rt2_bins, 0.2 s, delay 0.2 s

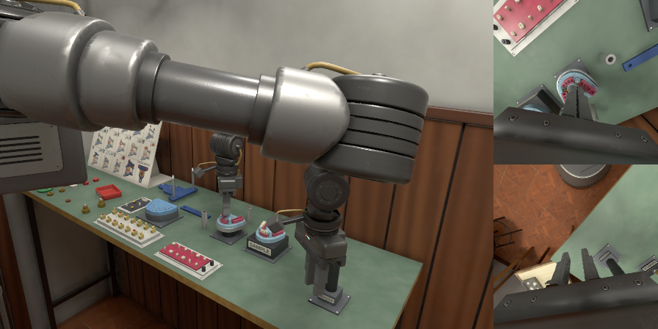R 503 -268 138, 0 1 -100, 15 99 1, 23. L 512 177 85, 0 0 -100, 34 94 0, 1. Base. Camera 115 -726 587, 43 84 -34, 89 -45 2

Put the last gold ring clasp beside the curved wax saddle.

0 128 128 128 128 128 128 203 128 128 126 128 128 128 255 128 128 128
